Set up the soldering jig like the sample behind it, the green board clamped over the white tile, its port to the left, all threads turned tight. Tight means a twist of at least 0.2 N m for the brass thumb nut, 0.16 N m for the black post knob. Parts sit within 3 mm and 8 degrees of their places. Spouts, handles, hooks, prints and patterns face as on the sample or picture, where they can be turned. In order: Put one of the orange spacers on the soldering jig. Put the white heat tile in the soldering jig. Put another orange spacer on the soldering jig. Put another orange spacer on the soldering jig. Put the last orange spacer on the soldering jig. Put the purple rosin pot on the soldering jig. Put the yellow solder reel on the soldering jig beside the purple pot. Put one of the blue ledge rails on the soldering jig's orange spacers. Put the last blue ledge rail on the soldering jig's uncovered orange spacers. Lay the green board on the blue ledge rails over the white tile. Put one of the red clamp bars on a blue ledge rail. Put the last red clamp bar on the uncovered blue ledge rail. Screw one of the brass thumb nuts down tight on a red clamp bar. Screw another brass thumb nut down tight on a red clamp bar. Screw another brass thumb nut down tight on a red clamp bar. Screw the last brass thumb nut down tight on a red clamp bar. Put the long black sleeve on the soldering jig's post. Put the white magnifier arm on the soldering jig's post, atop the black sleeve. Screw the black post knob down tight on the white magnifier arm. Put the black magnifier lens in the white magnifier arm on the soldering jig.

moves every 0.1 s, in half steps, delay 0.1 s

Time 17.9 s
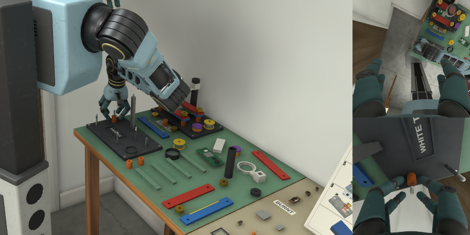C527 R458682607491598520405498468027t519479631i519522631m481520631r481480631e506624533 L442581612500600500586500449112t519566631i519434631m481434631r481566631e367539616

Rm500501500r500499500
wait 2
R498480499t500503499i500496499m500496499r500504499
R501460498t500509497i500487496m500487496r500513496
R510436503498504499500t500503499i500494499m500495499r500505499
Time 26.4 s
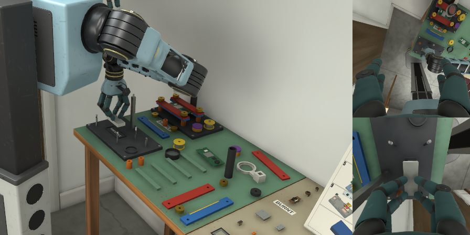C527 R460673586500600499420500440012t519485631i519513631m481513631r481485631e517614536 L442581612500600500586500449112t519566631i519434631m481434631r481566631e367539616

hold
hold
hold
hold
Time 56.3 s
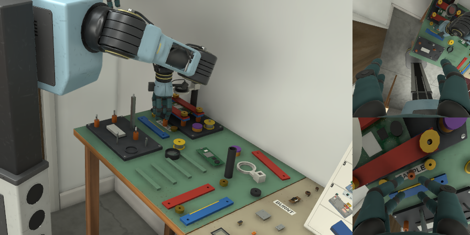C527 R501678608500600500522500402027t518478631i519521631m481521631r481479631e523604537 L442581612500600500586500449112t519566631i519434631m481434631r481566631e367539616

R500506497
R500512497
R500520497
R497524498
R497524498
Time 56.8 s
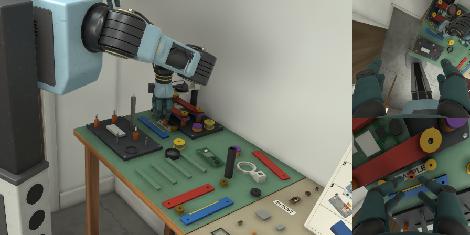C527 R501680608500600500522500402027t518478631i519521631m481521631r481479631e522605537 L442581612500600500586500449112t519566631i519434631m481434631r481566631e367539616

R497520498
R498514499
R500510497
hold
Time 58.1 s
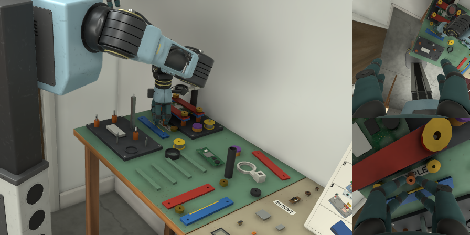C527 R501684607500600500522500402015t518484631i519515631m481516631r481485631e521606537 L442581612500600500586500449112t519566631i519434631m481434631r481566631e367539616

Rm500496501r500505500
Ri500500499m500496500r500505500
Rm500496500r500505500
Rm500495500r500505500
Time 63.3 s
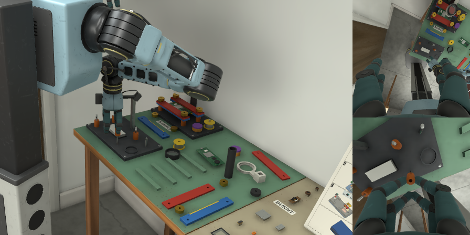C527 R462673563500600499522499403011t518486630i519513630m481506631r481496631e527610524 L442581612500600500586500449112t519566631i519434631m481434631r481566631e367539616

R500542497
R498534499
R500524500
R498518499
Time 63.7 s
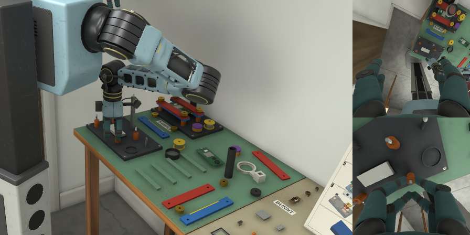C527 R462680562500600499522499403011t518486630i519513630m481506631r481496631e526612524 L442581612500600500586500449112t519566631i519434631m481434631r481566631e367539616

R500514497
R500510497
hold
hold
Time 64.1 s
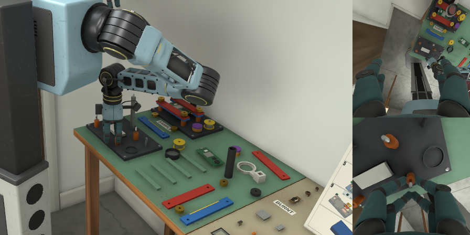C527 R462682562500600500522500403011t518486630i519512630m481506631r481496631e526613523 L442581612500600500586500449112t519566631i519434631m481434631r481566631e367539616

hold
Rt500509497i500485494m500486493r500515493
Rt500499500i500501500m500499500r500499500
Rt500498500i500502500m500502500r500498500
Rt500496500i500504500m500504500r500496500
Rt500492500i500508500m500513500r500488499
Rt500491500i500508500r500486499
Rt500496501i500504500m500510500
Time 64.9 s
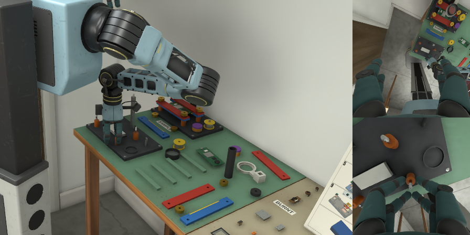C527 R462682562500600500522500403020t518481630i519517631m481511631r481491631e525613523 L442581612500600500586500449112t519566631i519434631m481434631r481566631e367539616

Rt500502501r500493500
hold
hold
hold
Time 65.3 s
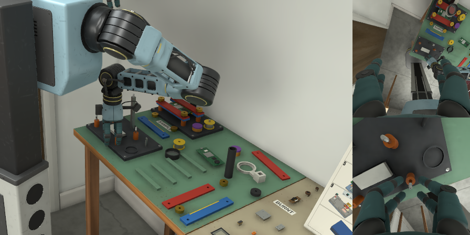C527 R462682562500600500522500403027t518478631i519521631m481520631r481480631e525613523 L442581612500600500586500449112t519566631i519434631m481434631r481566631e367539616

hold
R498482499t500498500i500502500m500502500r500497500e504488508
R501462498
R511436499m500502500r500498500
R528420500
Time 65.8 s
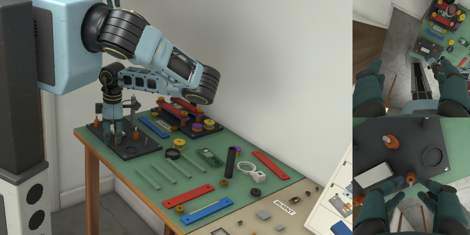C527 R462680562500600500522500403028t518478631i519522631m481522631r481478631e526612524 L442581612500600500586500449112t519566631i519434631m481434631r481566631e367539616

R561416500
R593424502
R623440503
R643458503
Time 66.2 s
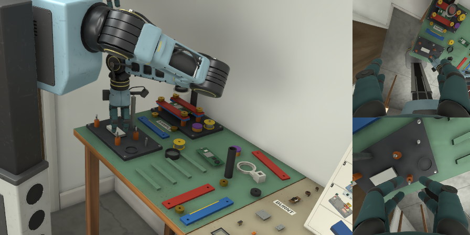C527 R469668563500600500522500403030t518477631i519523631m481523631r481477631e532605520 L442581612500600500586500449112t519566631i519434631m481434631r481566631e367539616

R654472502
R658484503
R658494503
R660502504501500498500
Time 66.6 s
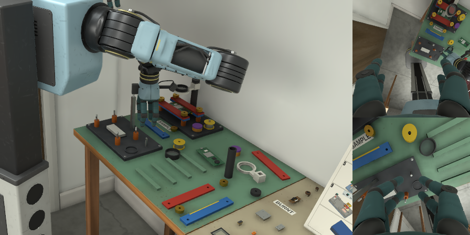C527 R493662564500600500523500403030t518477631i519523631m481523631r481477631e540595505 L442581612500600500586500449112t519566631i519434631m481434631r481566631e367539616

R660506504
R660512504
R660514504
R658518503
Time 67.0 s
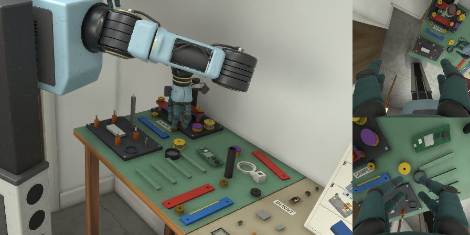C527 R518663565499600500523500403030t518477631i519523631m481523631r481477631e542590494 L442581612500600500586500449112t519566631i519434631m481434631r481566631e367539616

R656522503
R656528503
R646532503
R633538503
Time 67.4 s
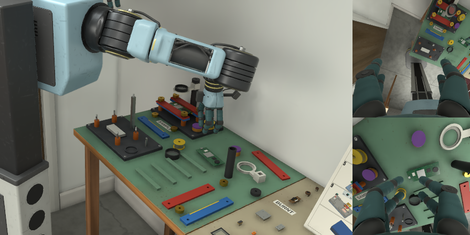C527 R543667566499600500523500403030t518477631i519523631m481523631r481477631e542589492 L443581612500600500586500449112t519566631i519434631m481434631r481566631e367539616

R608542501e499514540
R583546502
R550546501
R524540501
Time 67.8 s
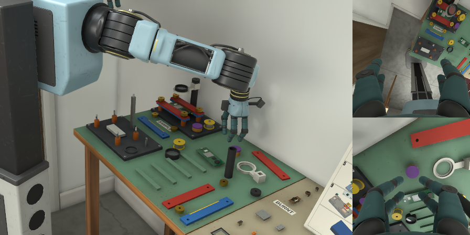C527 R563673566499600500522500403030t518477631i519523631m481523631r481477631e542591497 L443581612500600500586500449112t519566631i519434631m481434631r481566631e367539616

R507528501
hold
hold
hold
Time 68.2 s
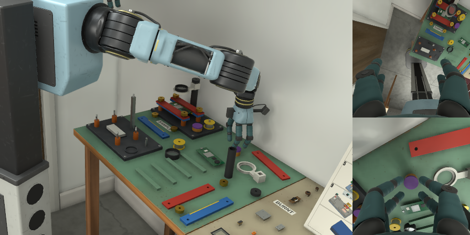C527 R566678566500600500523500403030t518477631i519523631m481523631r481477631e541593500 L443581612500600500586500449112t519566631i519434631m481434631r481566631e367539616

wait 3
R496498499
R494498501
hold
hold
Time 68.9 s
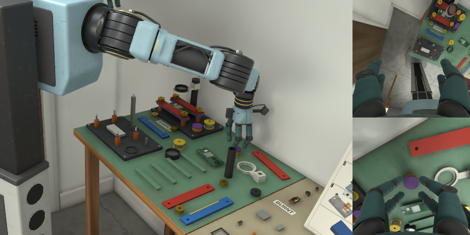C527 R566679567500600500523500403030t518477631i519523631m481523631r481477631e541593500 L443581612500600500586500449112t519566631i519434631m481434631r481566631e367539616

hold
R498506499
R498514499
R498522499
R497526498
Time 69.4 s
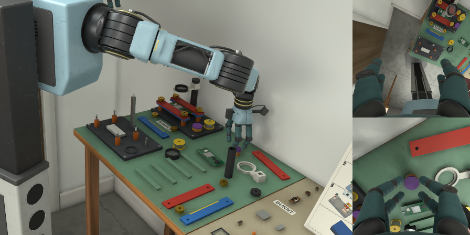C527 R566680567500600500523500403030t518477631i519523631m481523631r481477631e541593501 L443581612500600500586500449112t519566631i519434631m481434631r481566631e367539616

R497526498
R497522498
R497516500
R497510500
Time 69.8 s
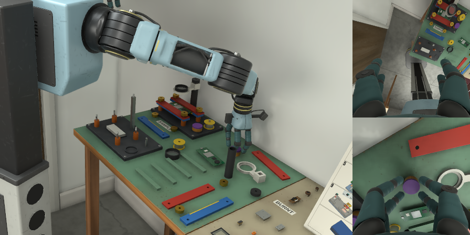C527 R566684566500600500522500403030t518477631i519523631m481523631r481477631e540595502 L443581612500600500586500449112t519566631i519434631m481434631r481566631e367539616

hold
hold
hold
Rt500506500i500496500m500495500r500505500
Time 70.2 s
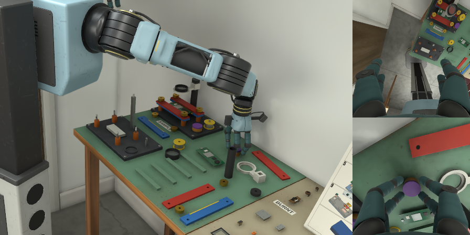C527 R566685567500600500523500403030t518477631i519523631m481523631r481477631e540596503 L443581612500600500586500449112t519566631i519434631m481434631r481566631e367539616

hold
Rt500506500i500496500m500495500r500505500
Rt500506500i500496500m500495500r500505500
Rt500506500i500496500m500495500r500505500
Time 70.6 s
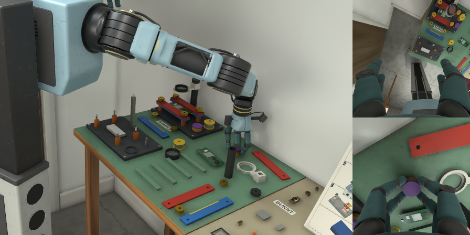C527 R566685567500600500523500403020t518483631i519519631m481518631r481482631e540596503 L443581612500600500586500449112t519566631i519434631m481434631r481566631e367539616

Rt500501500i500496500m500499500r500505500
Rt500502499i500499500m500497499r500502500
Rt500507497i500492497m500490496r500508497
Rt500512495i500485494m500482493r500515493
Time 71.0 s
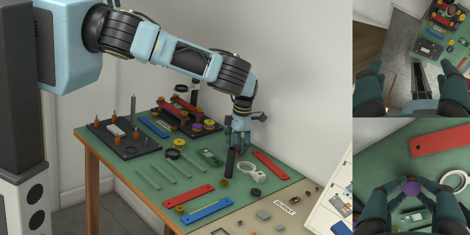C527 R566685567500600500523500403017t519485632i519518631m481517632r481484632e540596503 L443581612500600500586500449112t519566631i519434631m481434631r481566631e367539616

Rt500514494i500481492m500479491r500519491
Rr500517492
Rr500515493
Rm500482492
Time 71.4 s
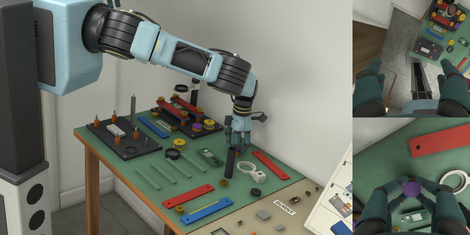C527 R566685567500600500523500403011t519488630i519515630m481514631r481487630e540596503 L443581612500600500586500449112t519566631i519434631m481434631r481566631e367539616

hold
R498498499
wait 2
R496480499
R491464498
R471446495
R442440493
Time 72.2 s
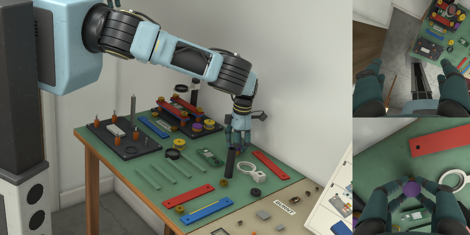C527 R565683567500600500523500403011t519488630i519515630m481514631r481487630e540595502 L443581612500600500586500449112t519566631i519434631m481434631r481566631e367539616

R403442487
R371450482
R348458479
R336466478
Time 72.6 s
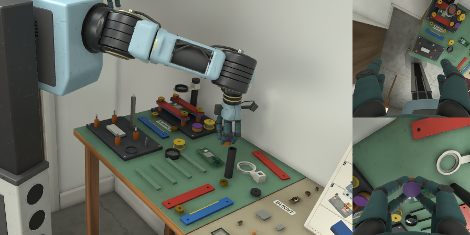C527 R554675565501600500523500403011t519488630i519515630m481514631r481487630e542591494 L443581612500600500586500449112t519566631i519434631m481434631r481566631e367539616

R329474477
R328478476
R326484478
R328488476499498502500e498518532
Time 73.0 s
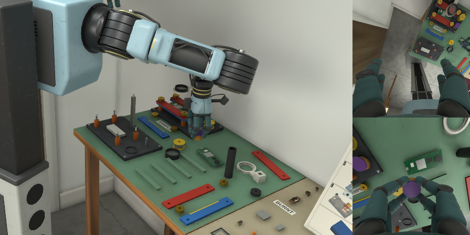C527 R528670562501600500523500403011t519488630i519515630m481514631r481487630e541590490 L442581612500600500586500449112t519566631i519434631m481434631r481566631e367539616

R328494476
R329500477t499511496i501483492m501482492r501514494
R338510479
R354520479500500503500
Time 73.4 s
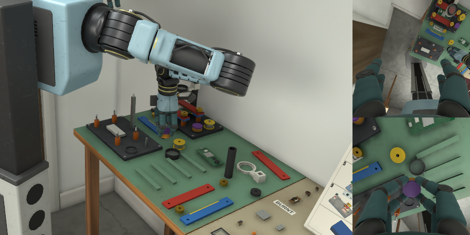C527 R501669558501600500523500403011t519488630i519515630m481514631r481487630e541594496 L442581612500600500586500449112t519566631i519434631m481434631r481566631e367539616

R383532484
R414544486
R448546492
R474542495
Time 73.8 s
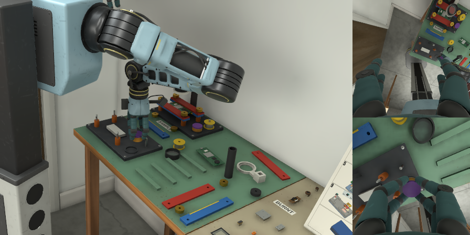C527 R481673556501600500523500403011t519488631i519515630m481514630r481487630e537603506 L442581612500600500586500449112t519566631i519434631m481434631r481566631e367539616

R490530497i501483493m501482492r501515494
Ri501483493m501482492r501515494
Ri501483493m501482492r501515494
Ri501483493m501482492r501515494
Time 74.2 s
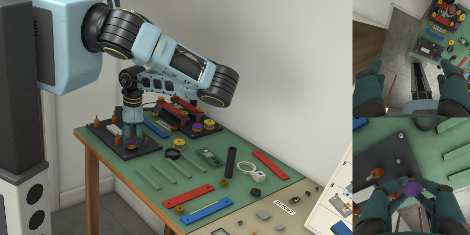C527 R478679555500600500523500403011t519488631i519515630m481514630r481487630e535606508 L442581612500600500586500449112t519566631i519434631m481434631r481566631e367539616

Ri501483493m501482492r501515493
Ri501483493m501482492r501515493
Ri501483493m501482492r501515493
Ri502483493m502482492r502515494
Ri502483493m502482492r502515494
R501500498i502483493m502482492r502515494
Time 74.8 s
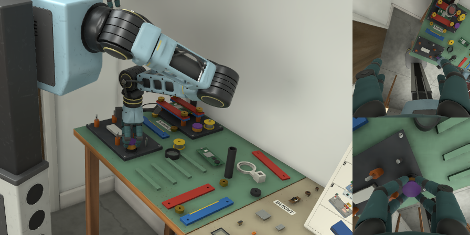C527 R478679555500600500523500403011t519488631i519515630m481514630r481487630e535606507 L442581612500600500586500449112t519566631i519434631m481434631r481566631e367539616

Ri502483493m502482492r502515493
Rt498511495i502483493m502482492r502515493
Ri502483493m502482492r502515493
Ri502483493m502482492r502515494
R498498499i502483493m502482492r502515494
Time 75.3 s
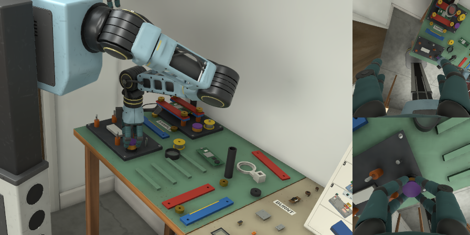C527 R478679555500600500523500403011t519488631i519515630m481514630r481487630e535606507 L442581612500600500586500449112t519566631i519434631m481434631r481566631e367539616

Ri502484493m502482492r502515494
R498500499i502484493m502482492r502515494
R498506499i502484493m502482492r502515494
R498510499i502484493m502482492r502515494
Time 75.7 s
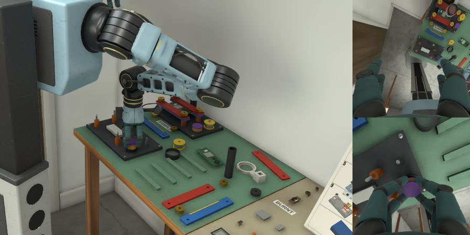C527 R478679555500600500523500403011t519488631i519515630m481514630r481487630e535606507 L442581612500600500586500449112t519566631i519434631m481434631r481566631e367539616

R498514499i502484493m502482492r502515493
R498514499i502484493m502482492r502515493
R498516499i502484493m502482492r502515493
R500514497i502484493m502482492r502515494
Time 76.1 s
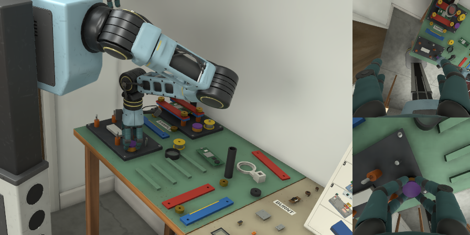C527 R478682555500600500523500403011t519488631i519515630m481514630r481487630e535607507 L442581612500600500586500449112t519566631i519434631m481434631r481566631e367539616

Ri502484493m502482492r502515494
Ri502484493m502482492r502515494
Ri502484493m502482492r502515493
Ri502484493m502482492r502515493
Ri502484493m502482492r502515493
Ri502484493m502482492r502515493
R498502499t499505498i501492497m501491496r501508497
Rt500499500i500499500m500499500r500499500
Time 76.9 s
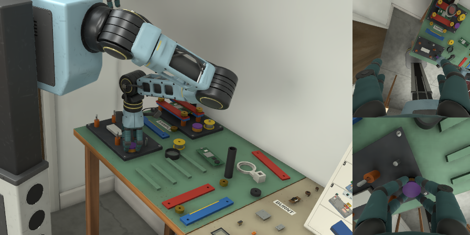C527 R478683555500600500523500403011t519488630i519515630m481514630r481487630e534607507 L442581612500600500586500449112t519566631i519434631m481434631r481566631e367539616

Rt500498500i500502500m500502500r500498500
Rt500496500i500504500m500504500r500496500
Rt500493500i500507500m500507500r500494500
Rt500491500i500509500m500508500r500492500
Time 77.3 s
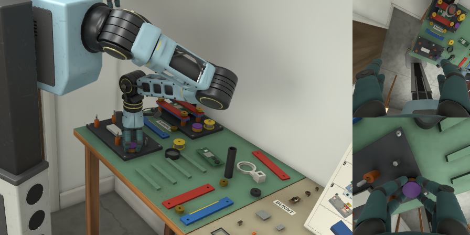C527 R478683555500600500523500403016t519485630i519518630m481517631r481484631e534607507 L442581612500600500586500449112t519566631i519434631m481434631r481566631e367539616

Rt500492500
Rt500497500i500501500m500502500r500497500
Ri500498501
R498498499t500501501
